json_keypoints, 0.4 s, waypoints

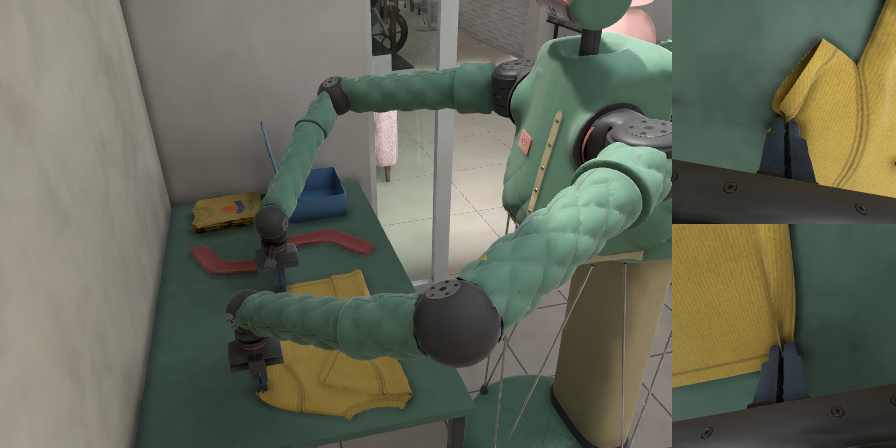R 762 -197 14, 0 0 -100, 100 0 0, 3. L 843 152 15, 0 0 -100, -100 1 0, 3. Base. Camera 791 1054 923, -13 -85 -50, -98 19 -7
{"right": {"points": [762.3, -197.2, 134.5, 750.6, -197.1, 14.5, 773.3, -197.2, 14.4]}, "left": {"points": [842.7, 151.9, 134.6, 831.9, 152.3, 14.5, 854.5, 152.1, 14.6]}, "base": [0.0, 0.0, 0.000]}

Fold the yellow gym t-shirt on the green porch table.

{"right": {"points": [758.3, -197.2, 130.9, 745.7, -197.2, 10.9, 771.1, -197.4, 10.9]}, "left": {"points": [838.6, 152.5, 131.0, 825.7, 152.9, 11.0, 851.3, 152.7, 11.0]}, "base": [0.0, -0.2, 0.000]}
